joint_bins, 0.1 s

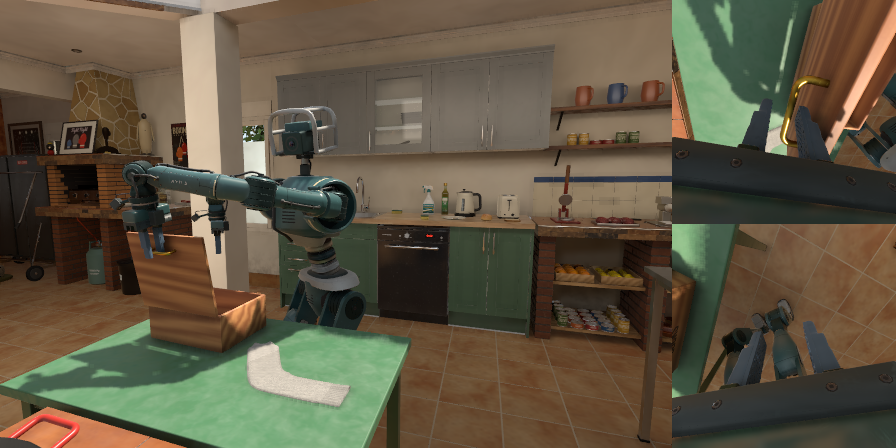R joints 121 71 -120 139 -84 83 -100, 297 -254 202, 0 0 -100, -25 -97 0, 43. L joints 101 22 -89 52 102 -104 -25, 580 184 299, -11 -7 -99, -83 -54 13, 27. Torso joints 419. Base. Camera 705 1306 498, -52 -84 -13, -85 53 -1

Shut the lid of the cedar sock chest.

129 128 129 128 129 129 128 100 129 128 127 128 131 129 128 50 127 128 128 128
